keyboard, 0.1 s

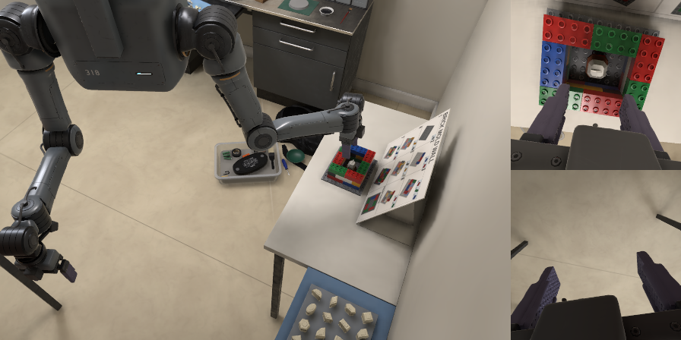R -578 1036 439, 0 100 0, -100 0 5, 94. L 336 1075 943, 13 99 -7, -50 0 -87, 62. Base. Camera 1193, -1 79 62, 100 1 0

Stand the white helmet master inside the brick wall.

L> a6 r9 w4 z32
